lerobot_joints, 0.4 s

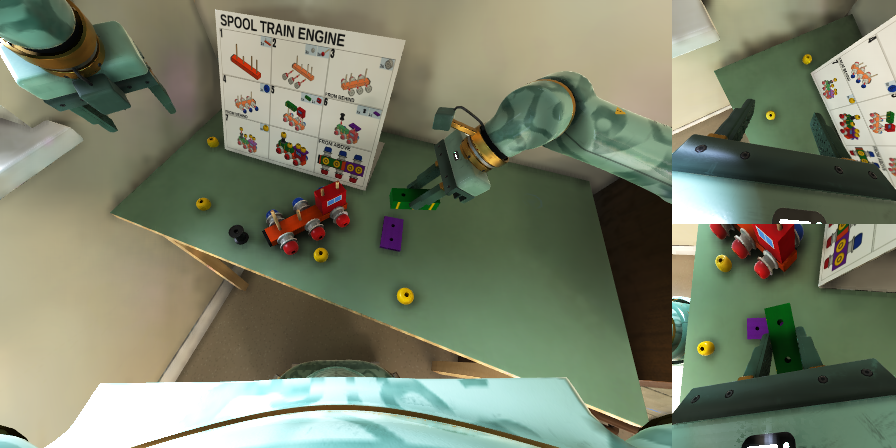R joints 86 58 -72 118 -108 82 -54, 488 -163 92, 4 50 -87, 100 -7 0, 33. L joints 143 57 -112 121 -133 107 58, 543 305 235, 44 25 -86, 51 -86 1, 78. Torso joints 173. Base. Camera 212 -1 447, 51 -1 -86, -1 -100 0
{"right_j1.pos": 86.1, "right_j2.pos": 58.5, "right_j3.pos": -71.9, "right_j4.pos": 118.3, "right_j5.pos": -108.3, "right_j6.pos": 81.7, "right_j7.pos": -54.0, "right_grip.pos": 30, "left_j1.pos": 143.3, "left_j2.pos": 57.1, "left_j3.pos": -112.2, "left_j4.pos": 121.4, "left_j5.pos": -133.4, "left_j6.pos": 107.2, "left_j7.pos": 57.9, "left_grip.pos": 70, "t1.pos": 172.9, "forward.pos": 0.0, "left.pos": 0.0, "turn_left.pos": 0.0}

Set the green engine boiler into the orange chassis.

{"right_j1.pos": 91.4, "right_j2.pos": 43.0, "right_j3.pos": -74.2, "right_j4.pos": 118.0, "right_j5.pos": -108.6, "right_j6.pos": 88.0, "right_j7.pos": -56.7, "right_grip.pos": 21, "left_j1.pos": 143.3, "left_j2.pos": 57.1, "left_j3.pos": -112.2, "left_j4.pos": 121.4, "left_j5.pos": -133.4, "left_j6.pos": 107.2, "left_j7.pos": 57.9, "left_grip.pos": 70, "t1.pos": 172.9, "forward.pos": 0.0, "left.pos": 0.0, "turn_left.pos": 0.0}
